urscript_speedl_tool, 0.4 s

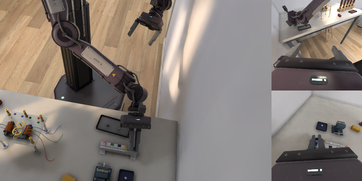R 83 845 386, -1 50 -87, -97 -21 -11, 9. L 98 729 885, -49 47 -74, -79 13 60, 110. Camera 888, 8 78 61, 99 -11 0

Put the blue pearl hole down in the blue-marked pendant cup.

speedl(in_tool([0.002, 0.000, -0.001, 0.00, 0.02, 0.01]), a=5) # right
rq_move(200) # right
speedl(in_tool([0.000, 0.000, 0.000, 0.00, 0.00, 0.00]), a=5) # left
rq_move(0) # left
